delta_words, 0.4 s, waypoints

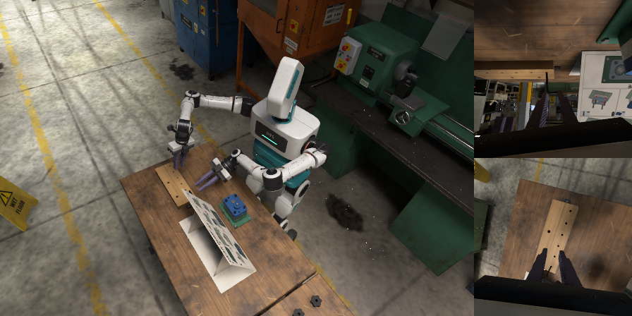R -252 1255 1053, -17 98 -11, 72 21 67, 30. L -142 1319 966, -77 42 -47, 57 14 -81, 26. Base. Camera 2310, 3 75 66, 100 -4 0

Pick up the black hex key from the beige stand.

R right 49 down 40 near 80 tipaway 6 cw 9 tipright 7 L right 85 up 25 near 64 tipaway 34 ccw 22 tipleft 11 B500500500
